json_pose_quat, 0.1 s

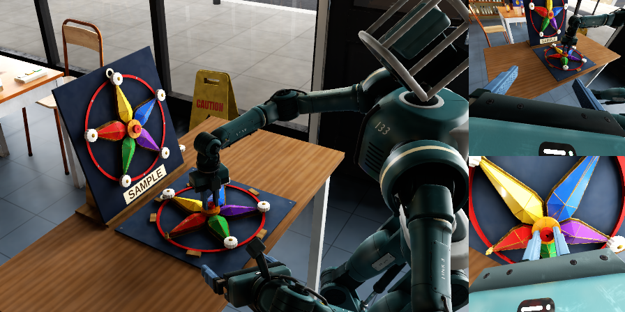R 563 -76 53, 0 0 -100, -82 -58 0, 25. L 437 421 289, 50 -79 -36, -87 -48 -13, 110. Base. Camera 361 1120 975, 9 -84 -53, -100 -10 -1
{"right": {"position": [0.563, -0.076, 0.053], "rotation": [0.001, -0.887, 0.461, 0.002], "gripper": 0.025}, "left": {"position": [0.437, 0.421, 0.289], "rotation": [0.241, 0.691, -0.447, 0.514], "gripper": 0.110}, "base": [0.000, 0.000, 0.000]}

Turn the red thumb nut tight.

{"right": {"position": [0.563, -0.076, 0.052], "rotation": [0.001, -0.886, 0.464, 0.002], "gripper": 0.035}}
